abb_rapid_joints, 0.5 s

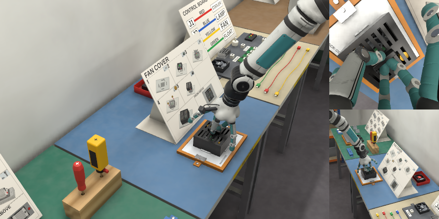R joints -37 36 111 -13 16 118, 520 328 76, 27 13 -95, 37 -93 -2, 5, tips 0 -10 145, 89 -29 145, 6 9 145, -6 9 145, -89 -29 145. Torso joints 707. Base. Camera -206 1064 922, 66 -46 -59, -58 -81 -1
MoveAbsJ [-37.0,36.3,111.2,-13.4,15.7,117.7], vmax, fine, tool0;
g_MoveTo 5.2;
Set_thumb [0.0,-9.8,144.7];
Set_index [88.6,-28.8,144.8];
Set_middle [5.8,9.3,145.4];
Set_ring [-5.9,9.4,144.5];
Set_little [-89.3,-29.2,145.2];
Set_torso [707.3];
Set_base [0.0,0.0,0.0];

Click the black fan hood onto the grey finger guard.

MoveAbsJ [-36.8,35.8,111.3,-12.3,16.4,116.4], vmax, fine, tool0;
g_MoveTo 0.7;
Set_thumb [0.0,5.5,133.8];
Set_index [88.6,-29.0,144.7];
Set_middle [-2.4,-3.2,135.9];
Set_ring [1.7,-2.1,135.9];
Set_little [-89.6,-28.7,145.4];
Set_base [0.1,0.0,0.0];
